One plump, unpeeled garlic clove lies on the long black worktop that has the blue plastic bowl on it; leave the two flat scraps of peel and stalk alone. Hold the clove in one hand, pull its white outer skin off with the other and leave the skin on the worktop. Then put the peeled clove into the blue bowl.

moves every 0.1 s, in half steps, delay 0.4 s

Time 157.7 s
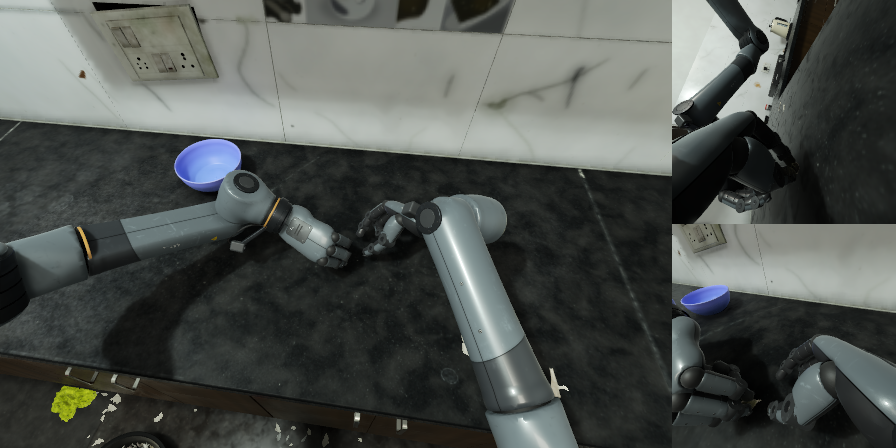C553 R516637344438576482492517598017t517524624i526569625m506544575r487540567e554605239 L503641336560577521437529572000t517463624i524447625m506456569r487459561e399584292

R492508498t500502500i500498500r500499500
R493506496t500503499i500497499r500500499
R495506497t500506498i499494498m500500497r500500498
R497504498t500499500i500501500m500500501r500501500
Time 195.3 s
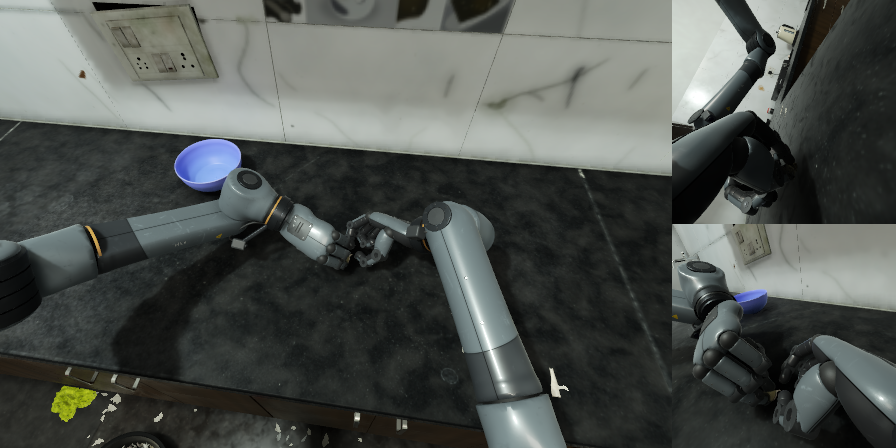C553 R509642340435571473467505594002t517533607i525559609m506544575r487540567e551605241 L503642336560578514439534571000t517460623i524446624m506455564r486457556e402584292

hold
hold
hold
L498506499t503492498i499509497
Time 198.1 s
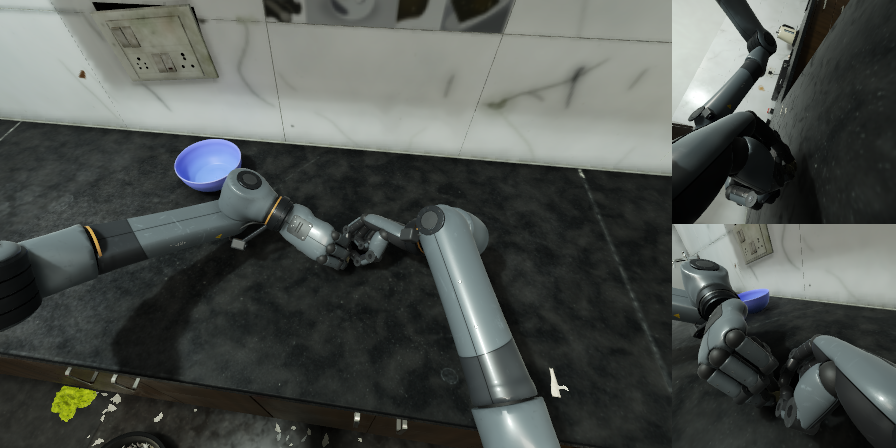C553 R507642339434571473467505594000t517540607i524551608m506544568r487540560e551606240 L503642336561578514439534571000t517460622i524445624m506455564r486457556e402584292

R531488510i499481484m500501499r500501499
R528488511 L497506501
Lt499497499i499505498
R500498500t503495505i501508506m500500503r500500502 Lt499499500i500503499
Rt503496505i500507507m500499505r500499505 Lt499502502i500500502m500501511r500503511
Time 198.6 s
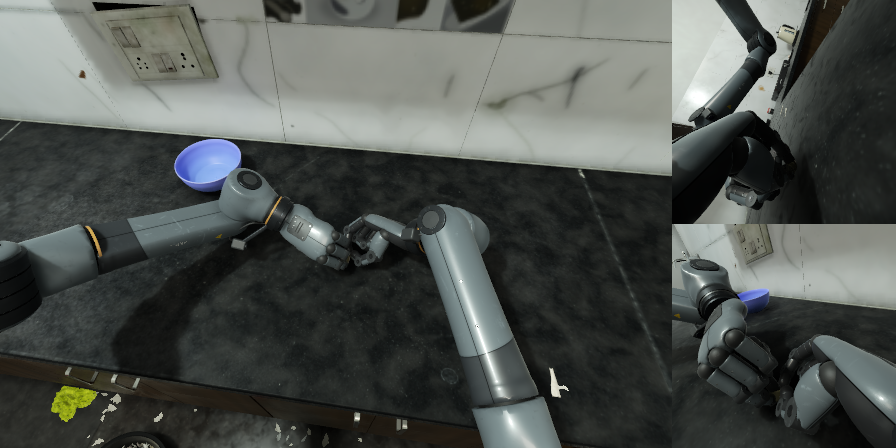C553 R508642339435571473467505594000t517540607i524551608m506544564r487541557e551606240 L503642336561578514439534571000t517459622i524445624m506455564r486457556e402584292

Rt504494505i501507506m500499506r500499506 Lt500501502
Rt504496503m500499506r500499506 Lt501502501i500501500
Rm500500505r500499504 Lt501496499i499507497m500500502r500500501
Rr500500503 Lt502492498i499511496m500500497r500500497
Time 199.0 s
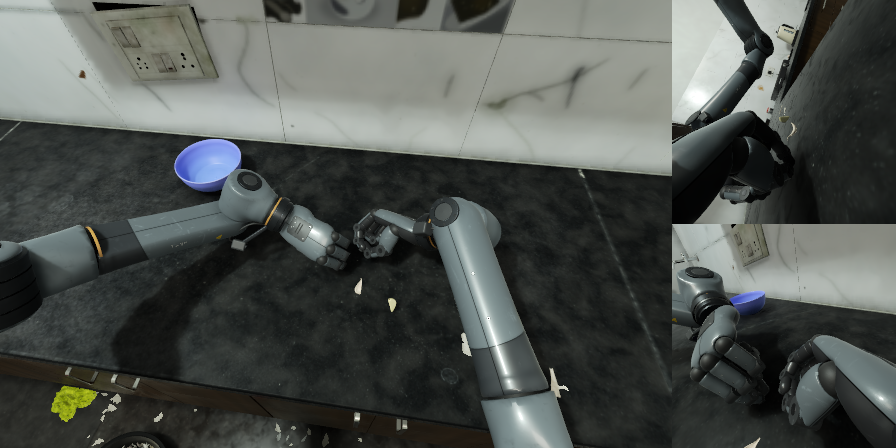C553 R512640341434571473467505594000t514548603i524543603m506545564r487542557e552605242 L503642336560579514439534571000t517457622i524448623m506455564r486457556e402584292

Rm500500502r500500502 Lt502490497i499512496
Rt503495502i500505503 Lm500500497r500500497
Ri500506503m500500501 Lt502492497i499510496m500500497r500500497
Lt502494498i499507497m500500497r500500497
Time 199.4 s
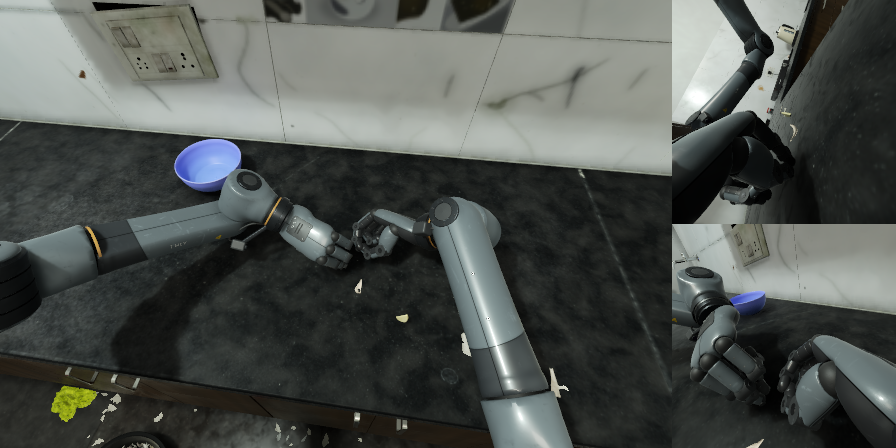C553 R512640341435571473467505594000t513546606i524546607m506543572r487540564e552605242 L503642336560578514439534571000t516458623i524448625m506456574r487460567e402584292

Rt503495502i501507503 Lm500500497r500499498
Rt502494502 Lt503490497i499511496m500500497r500499498
Lt503489497m500500497r500499498
Ri501507503 Lt502491497i499510496m500500497r500499498
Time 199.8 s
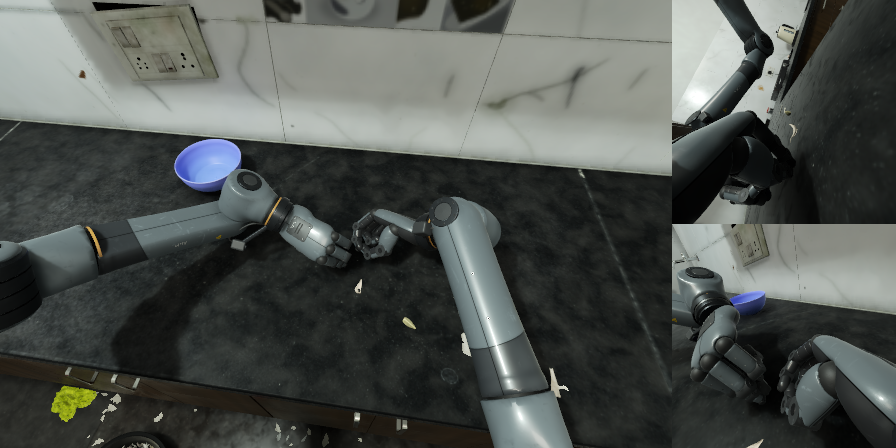C553 R512640341434571473467505594000t513546606i524546607m506543574r487540566e552605242 L503642336560578514439534571000t515457623i524449625m506456570r487460562e402584292

Rt502498500i500502500 Lt502500500i500501500m500500501r500499500
Rt502506497i500494496m500500498r500500498 Lm500500505r500501503
R504496500501500498500t502504498i500496497 L497490501497494501500t502501500i500498500r500501504
R513488501502502497500t501494501i501506500m500500499r500500499 L496474500495486502500t502506501i500493501m500500505r500501504
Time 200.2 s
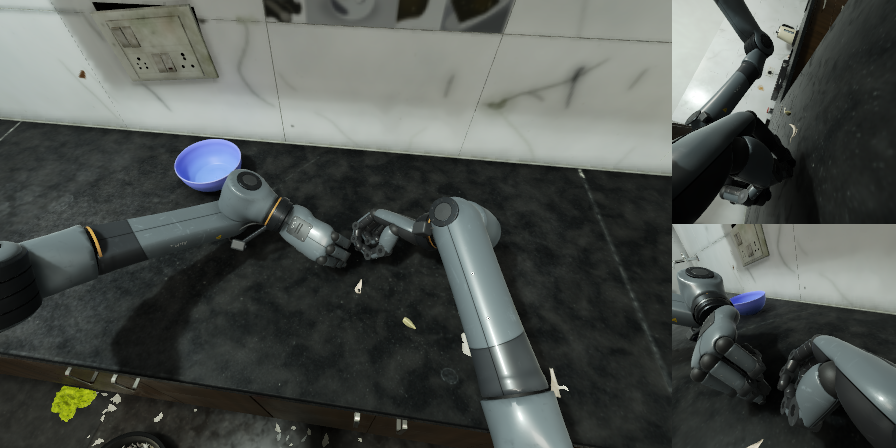C553 R512640341434571473467505594000t513543606i524550608m506544574r487540566e552605242 L503642336560579514439534571000t515457623i524449625m506456566r487459559e402584292

R522476501502504492500t500483502i501517502m500500502r500500502 L493454496493480501500t502511500i501487501m500500505r500500505
R530468500501504489500t500481500i502519501 L490440494490472501500t502512500i502484501m500500504
R535466499501504489500t500486500 L491438492487468502500i501489499r500500503
R537466500501506489500 L493444492486468501500
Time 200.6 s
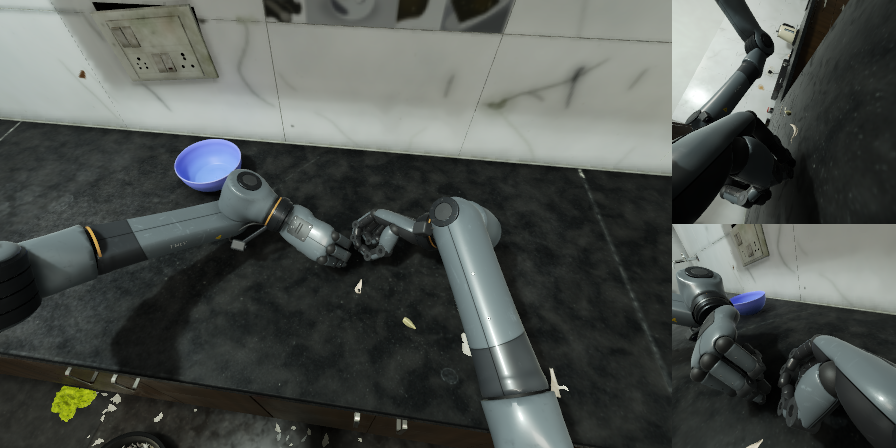C553 R512640341435571473467505594000t515542606i524551608m506544573r487540565e553605242 L503642336560579515437534570000t515459624i524449625m506456569r487459561e401584292

R537466500501506489500i500501500 L499452490487468502500i500499499
R535464499501506489500t501500500 L500460488487468502500
R535466499502506488500i500499500 L502468485488468500500
R536468497502506488500 L505476482488468500500
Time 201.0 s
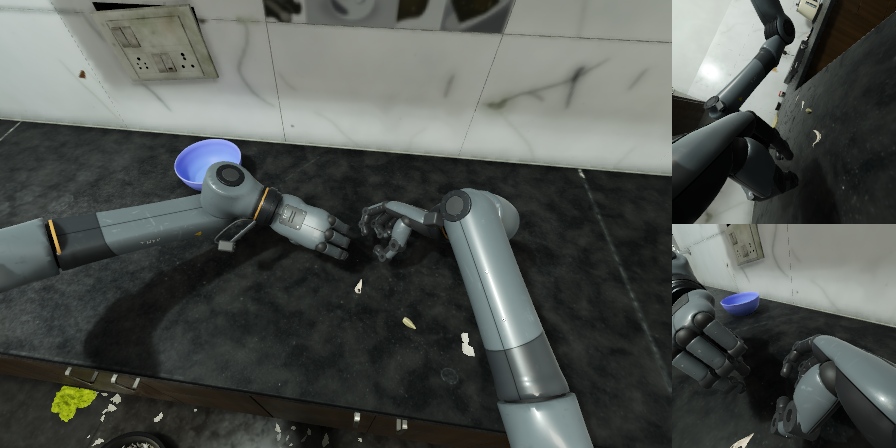C553 R518634341439576476470506595016t516524607i526570609m506544575r487540567e556603240 L501630335555581520424538553009t517471624i525436626m506456574r487459566e389580292

R539468496501506489500t501501500i500499500 L509482480486468501500
R539468496501506489500 L512486479486468501500
R540470495501506489500 L514492478487466502500
R538470494501506489500 L518496476487468502500
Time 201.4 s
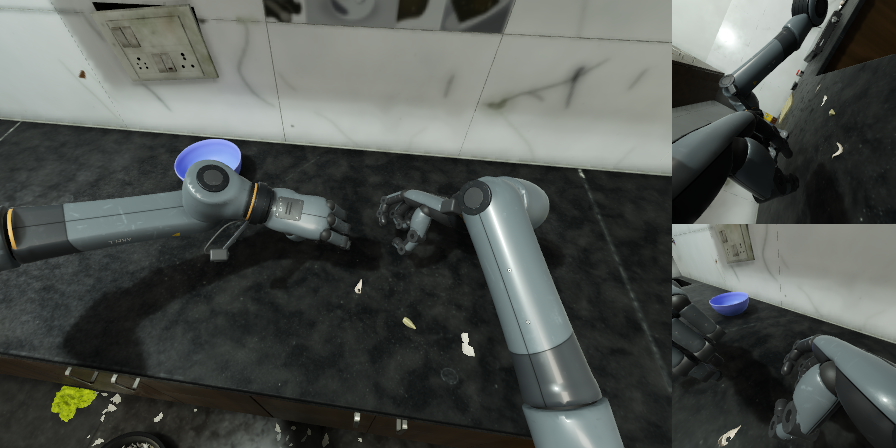C553 R526627341445581480476507597019t516522607i526571609m506544575r487540567e561600238 L500622333548584525413540529011t517473624i525435625m506456575r487459567e381573292

R539472492502506488500 L520498477486468501500
R539474492502506488500 L520502477487468502500
R540472490501506489500 L520506477487466502500
R540472490501506489500 L521510475487466502500
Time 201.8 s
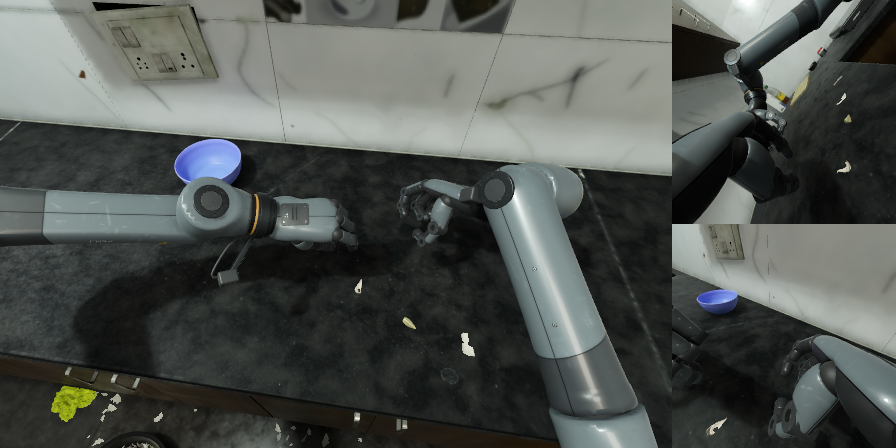C553 R535620340451586484481508598017t517523607i526570609m506544575r487540567e565597237 L502619328540588527409541502011t517473624i525435625m506456575r487459567e380559297

R540474490501506489500 L524512474486468504500e569460511
R541474488502506488500 L525512475486468504500
R541478488502504488500 L530512475489468503500
R541478488501506489500 L530512475489466503500
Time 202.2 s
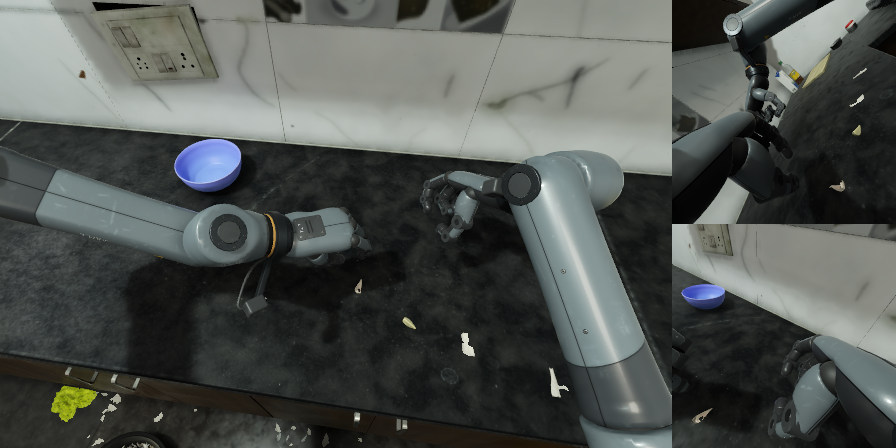C553 R544614339458590487486507599017t517523607i526570609m506544575r487540567e569594234 L506620323532591527411539475011t517473624i525435625m506456575r487459567e392542303

R542478487501506489500 L531512474487466502500e566496500
R542480487501506489500 L533512475487468502500
R541480484501506489500 L534512476487468502500
R541482484501506489500 L534514476486468504500
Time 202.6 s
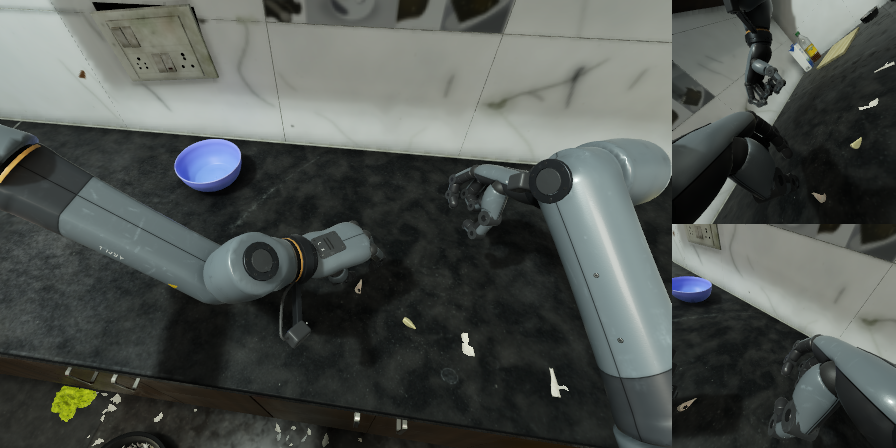C553 R553609336466593491491507599017t517523607i526570609m506544575r487540567e573591231 L511623318523594524420533450011t517473624i525435625m506456575r487459567e405536305

R542482487501504489500 L533514477486466504500
R542482487501504489500 L533514477487466502500e556522490
R543482485501506489500 L534514476487468502500e559520485
R544484483501506489500 L533514477487468502500e555524483
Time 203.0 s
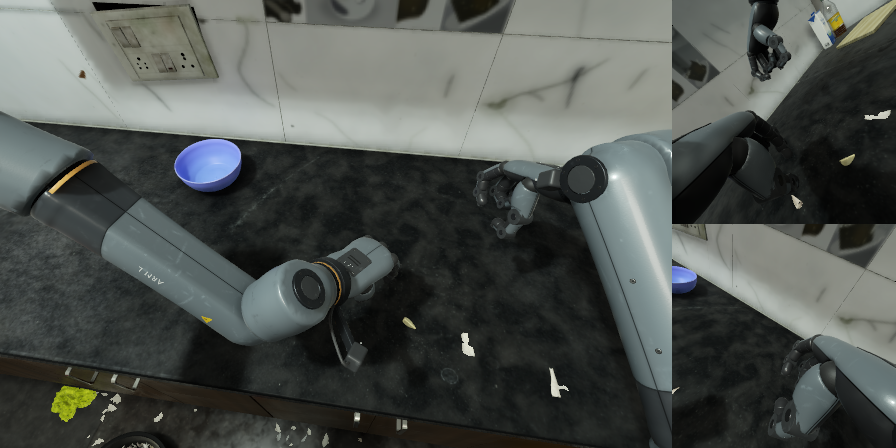C553 R563604333473596493497506600017t517523607i526570609m506544575r487540567e576588228 L517626313516597520435525429011t517473624i525435625m506456575r487459567e419537305

R536486486502504492500 L529512482490472501500e544522483
R524492490501504494500 L519508486493480501500
R514492496500502496500 L511502492496490500500
L502502497
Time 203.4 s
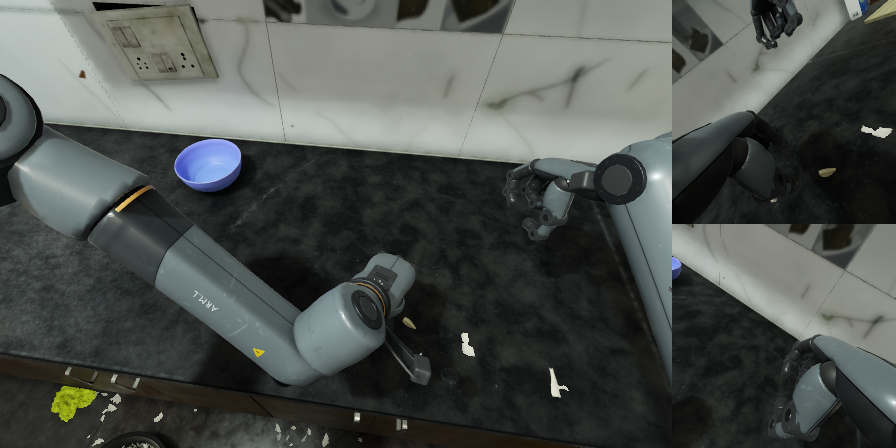C553 R572600330480598496501505600017t517523607i526570609m506544575r487540567e579586225 L524629308509599513454516412011t517473624i525435625m506456575r487459567e431542302

L500500500500500500500
hold
hold
hold
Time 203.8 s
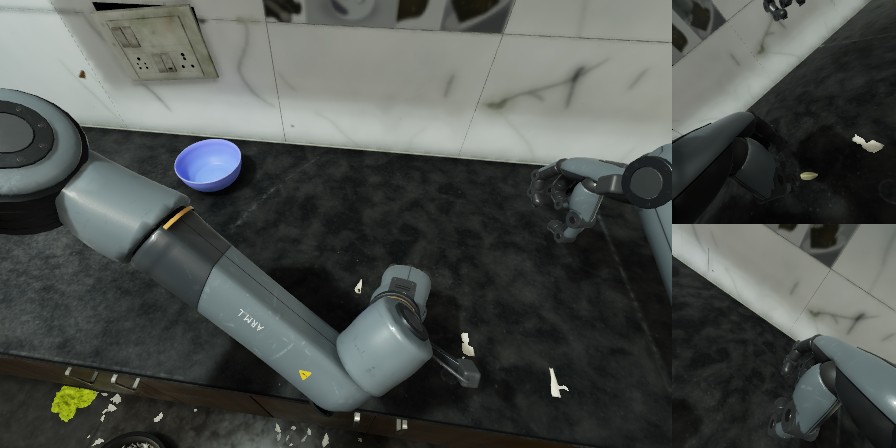C553 R579598328485599497504504600017t517523607i526570609m506544575r487540567e580584222 L529631304507599508469510406011t517473624i525435625m506456575r487459567e439545299

L501514498500496500500t500497499i500501500
L504530497500492500500t500493498i500504499m500500499r500500498
L506536497500490500500t500498500i500501500m500500501r500500499
L506534497500490500500t500496499i500503499m500500499
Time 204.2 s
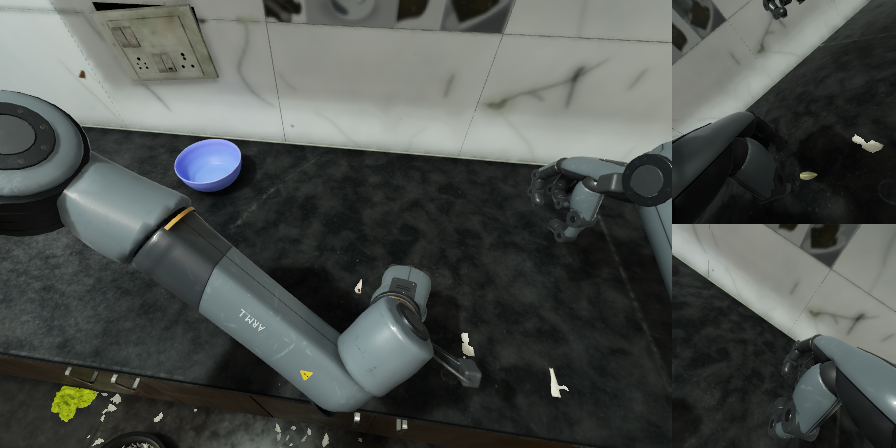C553 R579598328485599497504504600017t517523607i526570609m506544575r487540567e580584222 L529631304507599508469510406011t517473624i525435625m506456575r487459567e439546299

L504522497t500494499i499506499m500500497r500500497
Lt500491498i499508498
Lt499505501i500497501m500500502r500500502
Lt500508502
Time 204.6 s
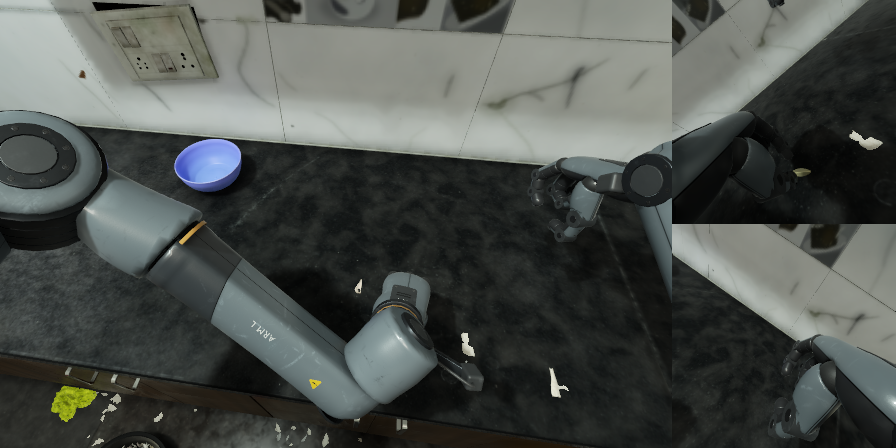C553 R579598328485599497504504600017t517523607i526570609m506544575r487540567e580584222 L530636304506599508473510404005t517468623i525437624m506456574r487459566e441550298

hold
L500502500
L498506499i500499500
L498508499
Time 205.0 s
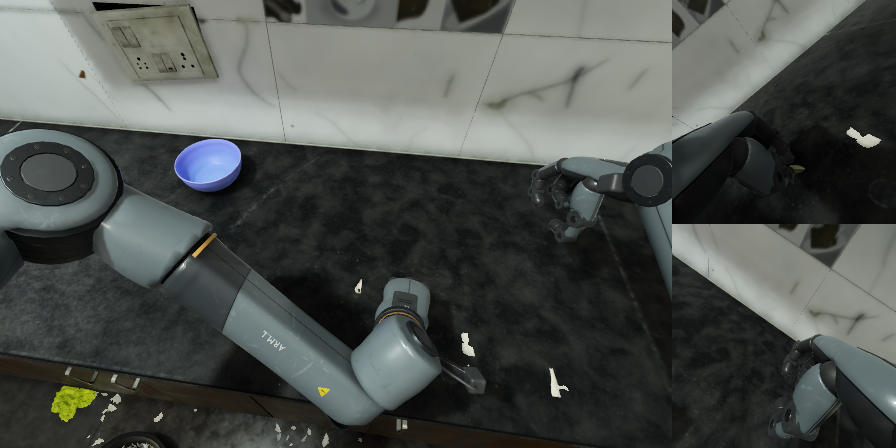C553 R579598328485599497504504600017t517523607i526570609m506544575r487540567e580584222 L530639304506599508476510403000t517463622i524442623m506456572r487460564e443552297

L498506499
hold
L500502500
hold
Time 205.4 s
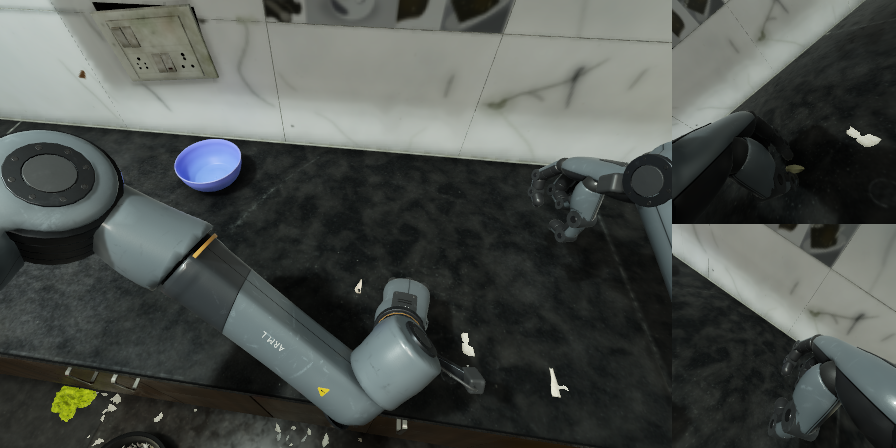C553 R579598328485599497504504600017t517523607i526570609m506544575r487540567e580584222 L530640304506599508476510403008t517471624i525437625m506456575r487459567e443553297

hold
hold
L500502500
L500506500e505498498
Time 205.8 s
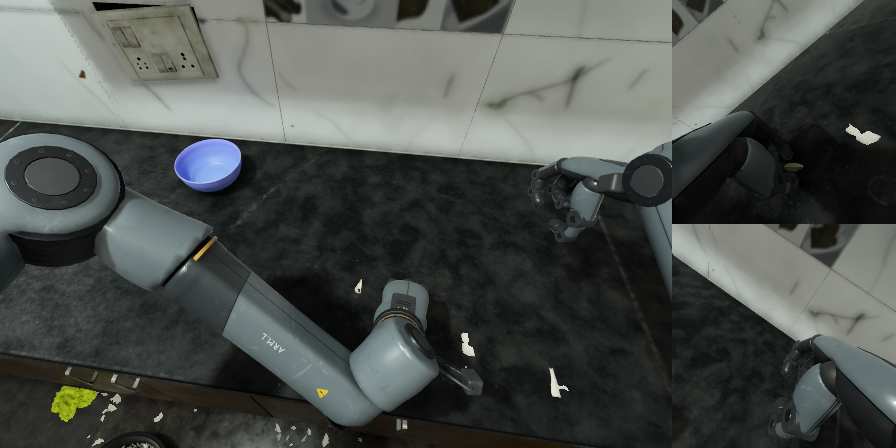C553 R579598328485599497504504600017t517523607i526570609m506544575r487540567e580584222 L530641304506599508476510403009t517471624i525436625m506456575r487459567e443553296

L500508500
L500508500
L500508500
L500500500
hold
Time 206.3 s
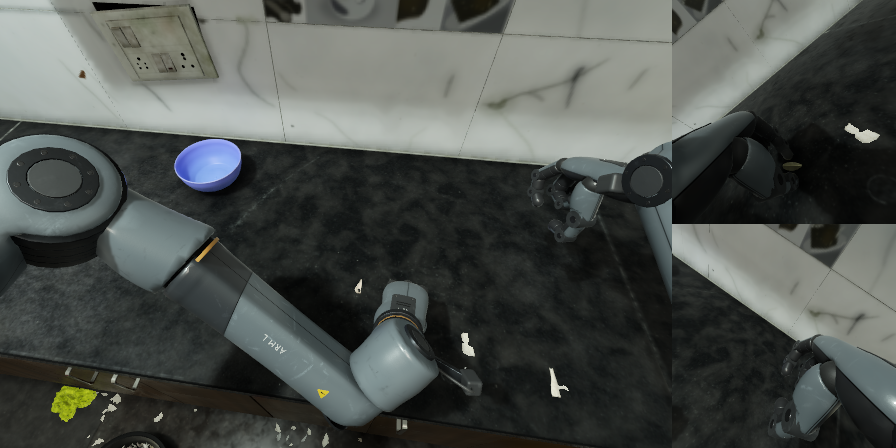C553 R579598328485599497504504600017t517523607i526570609m506544575r487540567e580584222 L530642304506599508476510404009t517471624i525436625m506456575r487459567e443553296

L499500502
hold
hold
hold
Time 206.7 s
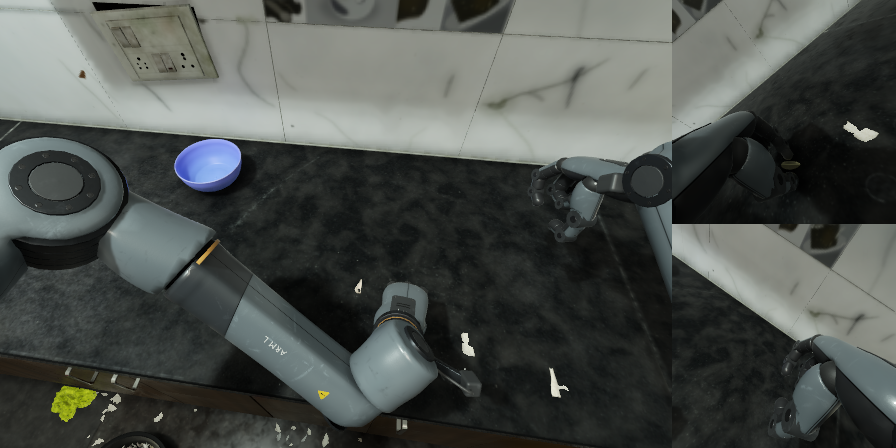C553 R579598328485599497504504600017t517523607i526570609m506544575r487540567e580584223 L530642303506599508476509403008t517471624i525436625m506456575r487459567e443554296

Lt499499499i500499500
Lt500494500i500504501
Lt500495500i500504500
Lt500496500i499505500
Lt500495500i500506500
hold
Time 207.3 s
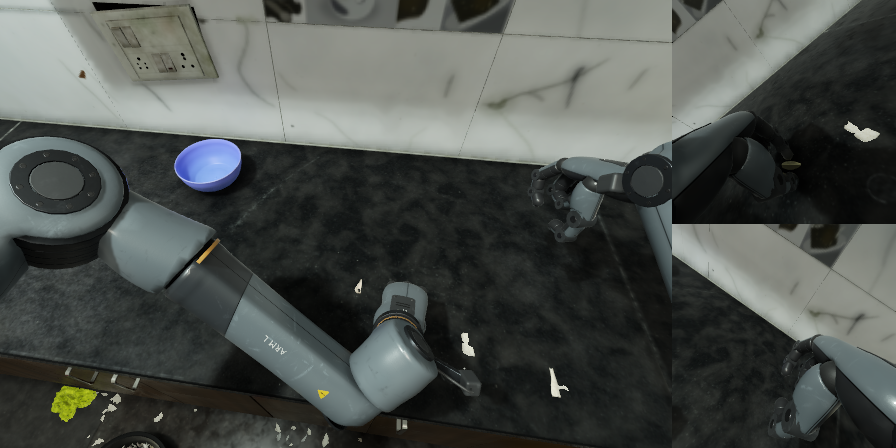C553 R579598328485599497504504600017t517523607i526570609m506544575r487540567e580584223 L530642304506599508476510403008t517470623i525436625m506456575r487459567e443554296

Lt500496500i500506500
Lt500495500i500507500
Lt500497499i500504498m500500499r500500499
Lt501496498i500505497m500500497r500500497
